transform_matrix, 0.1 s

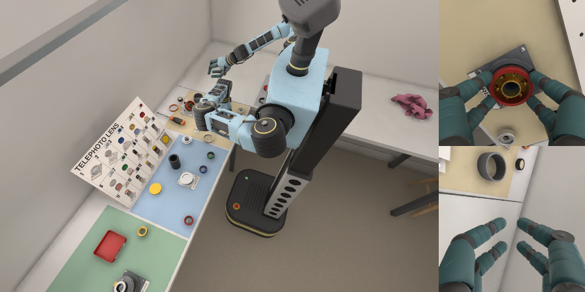R 500 -341 160, 74 8 -67, 63 24 73, 13, tips 19 -15 131, 19 14 131, -19 14 131, -19 -14 131. L 348 -142 35, 0 1 -100, 88 -47 -1, 45, tips 20 29 131, 19 -32 131, -19 -30 131, -19 29 131. Base. Camera 70 616 937, 21 -52 -83, -93 -37 0
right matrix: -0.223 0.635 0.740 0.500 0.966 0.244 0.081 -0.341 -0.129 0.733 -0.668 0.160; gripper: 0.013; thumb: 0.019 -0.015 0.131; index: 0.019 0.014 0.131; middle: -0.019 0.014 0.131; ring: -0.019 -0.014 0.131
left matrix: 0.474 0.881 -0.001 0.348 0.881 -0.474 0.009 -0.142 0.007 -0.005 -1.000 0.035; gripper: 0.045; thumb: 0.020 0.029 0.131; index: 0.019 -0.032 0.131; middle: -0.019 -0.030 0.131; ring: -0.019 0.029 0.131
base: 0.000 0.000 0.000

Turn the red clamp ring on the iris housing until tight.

right matrix: -0.223 0.635 0.740 0.500 0.966 0.245 0.080 -0.341 -0.130 0.732 -0.668 0.160; index: 0.019 0.015 0.131; middle: -0.019 0.015 0.131; ring: -0.019 -0.015 0.131
left matrix: 0.485 0.875 0.002 0.350 0.875 -0.485 0.009 -0.141 0.008 -0.002 -1.000 0.034; gripper: 0.048; thumb: 0.020 0.031 0.131; index: 0.019 -0.034 0.131; middle: -0.019 -0.032 0.131; ring: -0.019 0.031 0.131
